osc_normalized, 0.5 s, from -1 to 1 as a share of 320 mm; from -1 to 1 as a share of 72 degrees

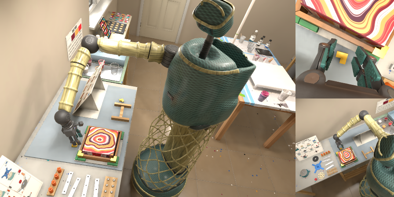R 729 -176 877, -26 13 -96, 42 91 0, 49. Base. Camera 890 648 2067, -46 -57 -68, -85 50 16

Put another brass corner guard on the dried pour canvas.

[0.003, -0.002, -0.042, 0.000, 0.000, 0.000, 0.13, 0.000, 0.000, 0.000]
